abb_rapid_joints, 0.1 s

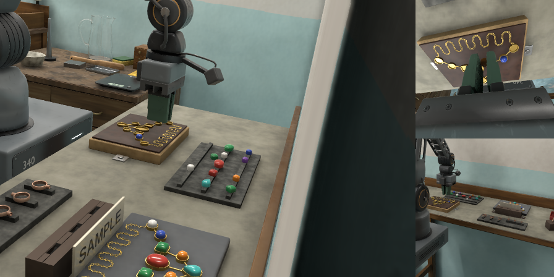R joints -7 6 127 0 47 7, 399 40 912, 0 0 -100, 0 -100 0, 10. Torso joints 432. Camera 665 -718 1166, -20 92 -34, 96 26 14
MoveAbsJ [-6.9,6.3,126.6,-0.4,47.2,7.1], vmax, fine, tool0;
g_MoveTo 10.3;
Set_torso [432.1];

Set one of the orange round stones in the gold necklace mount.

MoveAbsJ [-7.5,0.0,135.0,0.1,45.5,7.3], vmax, fine, tool0;
g_MoveTo 0.0;
